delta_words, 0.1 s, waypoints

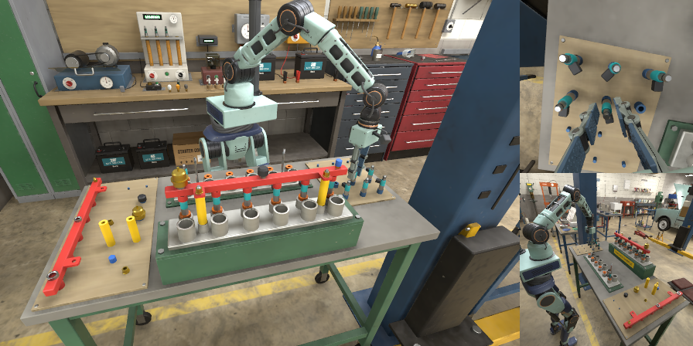R 364 512 827, 0 100 0, -76 0 -65, 31. Base. Camera 567, 1 54 84, 100 -3 0

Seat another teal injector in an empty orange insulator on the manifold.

R up 1 near 1 cw 1 close 31
